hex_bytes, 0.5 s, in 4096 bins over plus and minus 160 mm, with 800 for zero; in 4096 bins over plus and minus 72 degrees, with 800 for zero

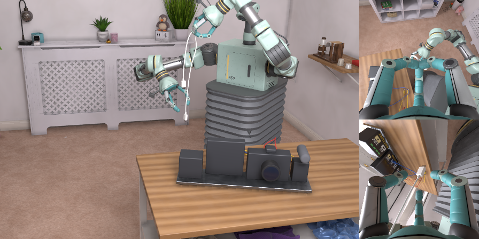R 15 669 1876, 51 74 -44, 54 12 83, 56, tips 0 -36 147, 31 18 146, -31 18 147. L 67 323 1829, -68 70 19, -29 -50 81, 0, tips 0 8 133, 6 -4 133, -7 -4 133. Base. Camera 854, 1 36 93, 100 -2 0

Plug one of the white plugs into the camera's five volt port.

8008008008008008009B7800800800800800800800800800800800800800800800EA1800800800800800800800800800800800800
